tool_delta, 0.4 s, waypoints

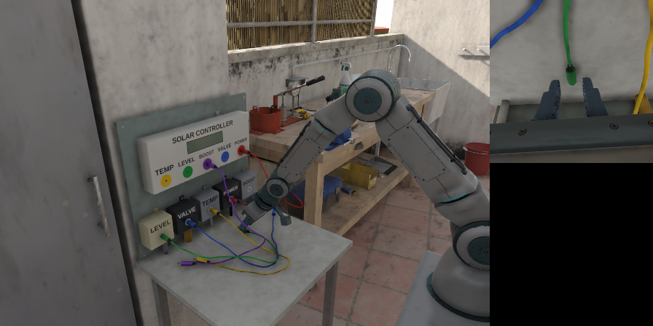R -10 602 941, -45 82 35, -61 1 -79, 28. Base. Camera 637, -1 38 92, 100 3 0

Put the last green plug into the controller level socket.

R500500520 B500500500
